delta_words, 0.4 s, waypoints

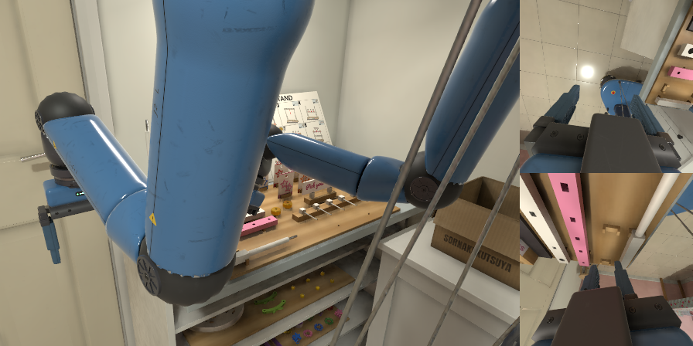R -81 408 661, -45 85 -26, 74 20 -64, 30. L -287 351 527, 0 100 0, 82 0 57, 94. Base. Camera 483, 1 37 93, 100 -2 0

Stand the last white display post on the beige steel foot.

R right 33 down 14 near 25 tipnear 19 cw 13 tipleft 4 L right 0 B500500500
